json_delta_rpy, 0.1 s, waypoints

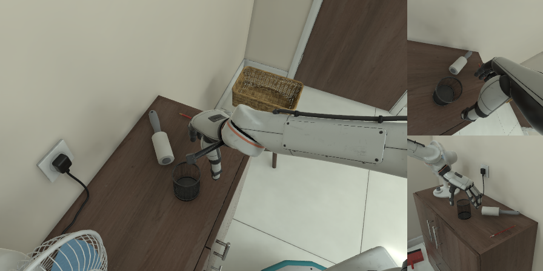R 554 277 126, 0 0 -100, 100 5 0, 118, tips 21 -3 177, 30 136 178, 6 136 178, -18 137 173, -39 135 152. Camera 150 459 797, 56 -24 -80, -35 -93 3

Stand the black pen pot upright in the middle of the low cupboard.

{"arm": {"position": {"x": -11.6, "y": 28.6, "z": -24.1}, "rotation": {"roll": -0.1, "pitch": 0.0, "yaw": 3.7}, "grip": 0.86, "thumb": {"thumb_x": 0.2, "thumb_y": 0.3, "thumb_z": 0.5}, "index": {"index_x": 0.0, "index_y": 0.1, "index_z": 0.0}, "middle": {"middle_x": 0.0, "middle_y": 0.8, "middle_z": 0.0}, "ring": {"ring_x": -0.1, "ring_y": 0.7, "ring_z": 0.0}, "little": {"little_x": -0.6, "little_y": 2.6, "little_z": -1.2}}}
